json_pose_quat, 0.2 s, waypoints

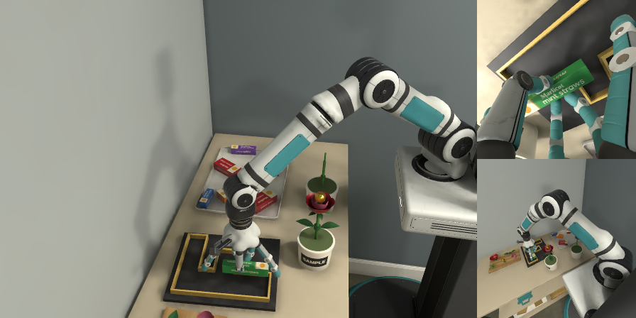R 583 338 80, 0 1 -100, 10 -99 -1, 24, tips 0 -21 147, 99 -32 140, 12 16 147, -11 16 148, -99 -32 140. Base. Camera 383 1136 1001, 20 -80 -57, -97 -22 -3
{"arm": {"position": [0.583, 0.338, 0.080], "rotation": [0.007, -0.999, -0.050, 0.000], "gripper": 0.024, "thumb": [0.000, -0.021, 0.147], "index": [0.099, -0.032, 0.140], "middle": [0.012, 0.016, 0.147], "ring": [-0.011, 0.016, 0.148], "little": [-0.099, -0.032, 0.140]}, "base": [0.000, 0.000, 0.000]}

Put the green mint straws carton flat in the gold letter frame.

{"arm": {"position": [0.583, 0.338, 0.063], "rotation": [0.008, -0.999, -0.050, -0.001], "gripper": 0.009, "thumb": [0.000, -0.015, 0.145], "middle": [0.011, 0.012, 0.146], "ring": [-0.010, 0.011, 0.146], "little": [-0.100, -0.032, 0.139]}}
